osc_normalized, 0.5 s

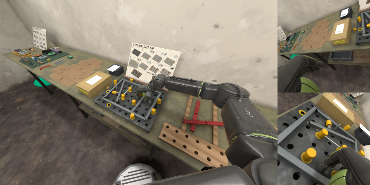R 537 -112 878, -1 0 -100, 66 75 0, 25, tips 15 27 124, 24 67 126, 6 67 125, -10 40 66, -21 39 60. L 303 431 1178, 0 0 -100, -100 0 0, 96, tips 15 12 123, 21 -106 124, 4 -106 125, -13 -107 122, -28 -104 102. Base. Head -10 45. Camera 102 -13 1391, 70 -12 -71, -18 -98 0

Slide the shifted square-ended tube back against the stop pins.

[-0.001, 0.001, -0.008, 0.010, -0.013, -0.001, 0.48, 0.000, 0.000, 0.000, 0.000, 0.000, 0.000, 0.000, 0.000, 0.000, 0.000, 0.000, 0.000, 0.000, 0.000, 0.000, 0.000, 0.000, 0.000, 0.000, 0.000, 0.000, -1.00, 0.000, 0.000, 0.000, 0.000, 0.000, 0.000, 0.000, 0.000, 0.000, 0.000, 0.000, 0.000, 0.000, 0.000, 0.000, 0.000, 0.000, 0.000, 0.000, 0.000]
